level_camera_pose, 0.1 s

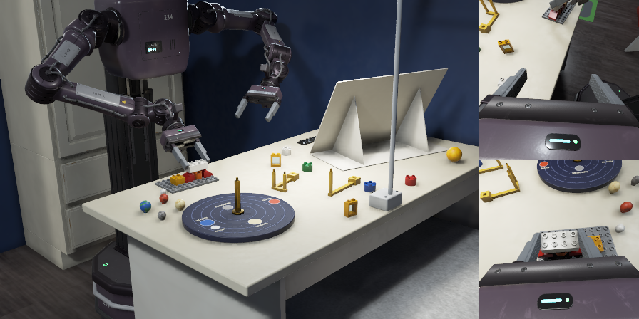R -145 548 1661, 49 58 -65, -80 0 -60, 62. L 31 493 1978, -44 57 -69, -84 0 54, 110. Base. Camera 604, -1 31 95, 100 3 0
R464637665549558435420500440062 L508623744456557431416500554110 B500500500

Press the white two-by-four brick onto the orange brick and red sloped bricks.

R464638665549558435420500440053
